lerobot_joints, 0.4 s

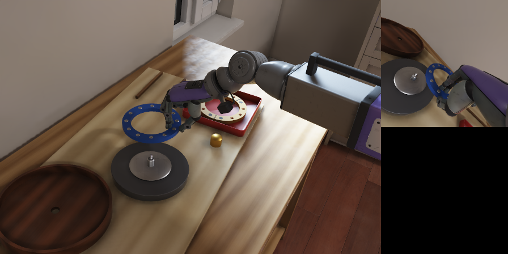R joints 27 86 119 22 -46 -34, 723 -266 879, 14 -2 -99, 99 -6 14, 15, tips 15 32 121, 23 62 123, 7 62 123, -8 28 65, -17 31 56. Torso joints 601. Base. Camera 572 487 1484, 12 -77 -62, -97 -23 10
{"j1.pos": 26.9, "j2.pos": 86.3, "j3.pos": 119.3, "j4.pos": 22.4, "j5.pos": -45.9, "j6.pos": -33.6, "grip.pos": 16, "thumb_x.pos": 15.3, "thumb_y.pos": 32.4, "thumb_z.pos": 121.3, "index_x.pos": 22.9, "index_y.pos": 62.0, "index_z.pos": 122.6, "middle_x.pos": 7.2, "middle_y.pos": 62.1, "middle_z.pos": 123.0, "ring_x.pos": -8.0, "ring_y.pos": 28.2, "ring_z.pos": 64.7, "little_x.pos": -17.1, "little_y.pos": 31.2, "little_z.pos": 56.2, "t1.pos": 601.2, "forward.pos": 0.0, "left.pos": 0.0, "turn_left.pos": 0.0}

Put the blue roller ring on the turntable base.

{"j1.pos": 25.9, "j2.pos": 85.8, "j3.pos": 97.4, "j4.pos": 34.8, "j5.pos": -53.7, "j6.pos": -53.2, "grip.pos": 0, "thumb_x.pos": 17.1, "thumb_y.pos": 52.4, "thumb_z.pos": 113.3, "index_x.pos": 21.6, "index_y.pos": 51.6, "index_z.pos": 119.8, "middle_x.pos": 5.9, "middle_y.pos": 49.9, "middle_z.pos": 117.7, "ring_x.pos": -8.1, "ring_y.pos": 28.2, "ring_z.pos": 63.7, "little_x.pos": -16.6, "little_y.pos": 31.2, "little_z.pos": 57.2, "t1.pos": 601.2, "forward.pos": 0.0, "left.pos": 0.0, "turn_left.pos": 0.0}
